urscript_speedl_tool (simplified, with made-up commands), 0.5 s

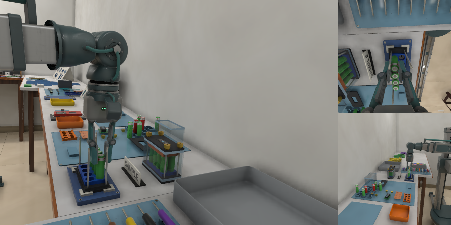R -132 204 485, 0 100 0, -87 0 -49, 17. Base. Camera 1086, 2 19 98, 100 -9 0

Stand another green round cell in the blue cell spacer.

speedl(in_tool([0.000, 0.000, 0.001, 0.00, 0.00, 0.00]), a=5)
rq_move(167)
set_base([0.000, 0.000, 0.000])
